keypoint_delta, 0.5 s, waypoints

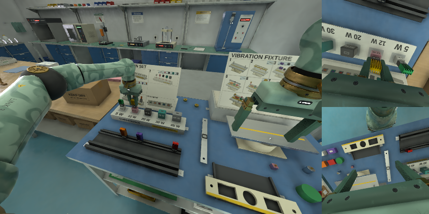R 257 219 173, 0 100 0, -96 0 28, 110. L -162 387 511, 0 100 0, -96 0 27, 25. Base. Camera 457, 0 63 78, 100 0 0

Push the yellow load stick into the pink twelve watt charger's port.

R500500502500501499500501499 L500503500525501493476501506 B500500500
